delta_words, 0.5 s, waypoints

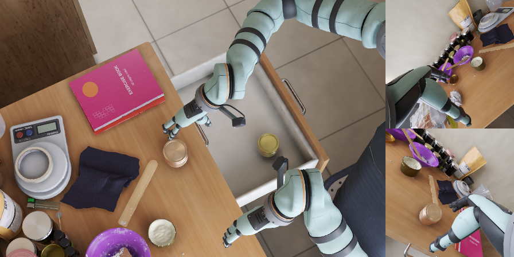R -51 1403 524, -1 100 0, -95 -1 -30, 81, tips 12 -8 104, 18 86 105, 3 86 106. L 75 1299 268, 1 100 0, 89 -1 45, 81, tips 13 10 103, 18 -89 104, 3 -89 105. Camera 1791, -3 94 35, 100 3 0

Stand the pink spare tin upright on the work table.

R right 19 up 9 away 18 tipright 1t500499500i500500500m500500500 L right 0 tipaway 0
